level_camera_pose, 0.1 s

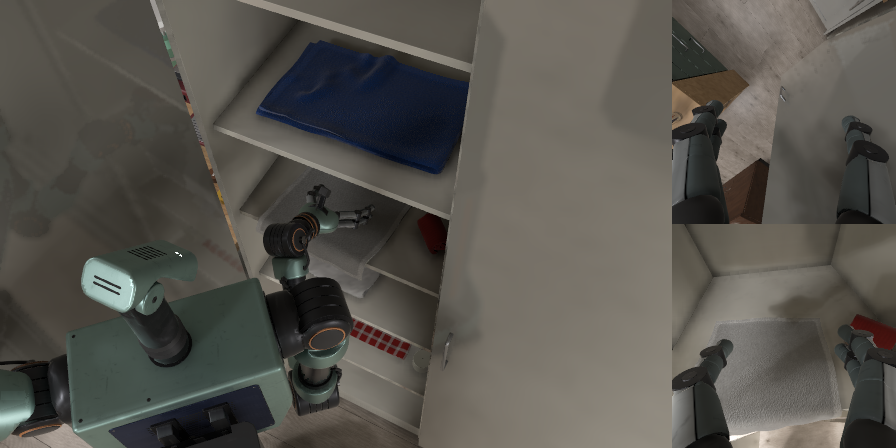R -55 1238 900, 48 47 74, 84 0 -55, 116, tips 0 -67 146, 12 67 147, -12 66 146. L -699 1110 572, 0 100 0, 96 0 29, 126, tips 0 75 145, 12 -74 147, -12 -74 147. Camera 1691, -5 83 56, 100 6 0
R486810475548547574584500445116t500500500i500500500m500500500 L325777393500600500596500529126t500500500i500500500m500500500

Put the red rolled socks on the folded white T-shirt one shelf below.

R491812473558547567577497436114t500502500i500498500m500498500
